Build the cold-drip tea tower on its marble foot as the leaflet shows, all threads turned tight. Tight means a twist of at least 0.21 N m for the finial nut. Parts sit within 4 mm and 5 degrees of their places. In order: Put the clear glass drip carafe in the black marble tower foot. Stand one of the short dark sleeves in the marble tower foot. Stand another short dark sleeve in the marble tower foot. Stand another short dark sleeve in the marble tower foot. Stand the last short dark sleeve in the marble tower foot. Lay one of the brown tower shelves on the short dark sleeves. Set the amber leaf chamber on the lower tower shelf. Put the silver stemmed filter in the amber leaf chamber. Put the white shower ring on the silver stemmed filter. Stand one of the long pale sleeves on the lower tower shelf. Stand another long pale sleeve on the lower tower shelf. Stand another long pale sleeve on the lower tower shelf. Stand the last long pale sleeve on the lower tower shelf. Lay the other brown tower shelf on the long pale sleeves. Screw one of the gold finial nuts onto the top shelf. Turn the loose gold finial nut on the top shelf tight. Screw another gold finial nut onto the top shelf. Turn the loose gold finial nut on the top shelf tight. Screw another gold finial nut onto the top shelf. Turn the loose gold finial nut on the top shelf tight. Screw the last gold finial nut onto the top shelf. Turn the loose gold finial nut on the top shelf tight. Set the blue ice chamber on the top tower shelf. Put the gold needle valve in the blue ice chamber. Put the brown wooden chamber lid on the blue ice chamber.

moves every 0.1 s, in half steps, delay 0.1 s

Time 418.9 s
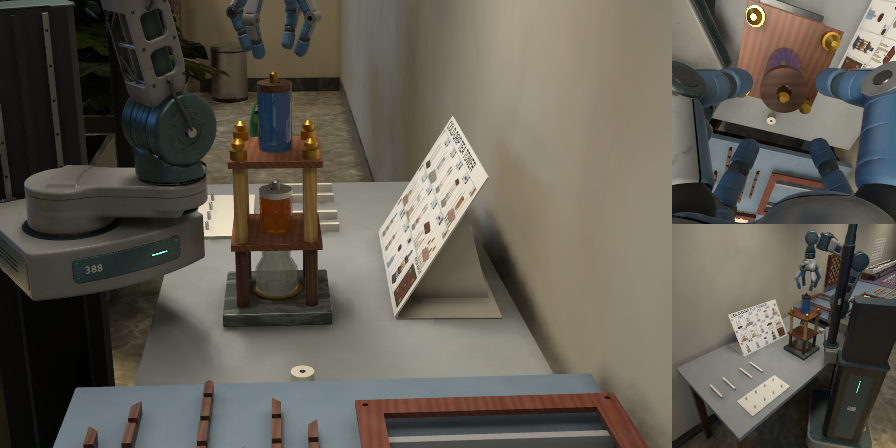C521 R476565634500600500591500459079t500451657i548500657m500549658r451500657e426527589

done
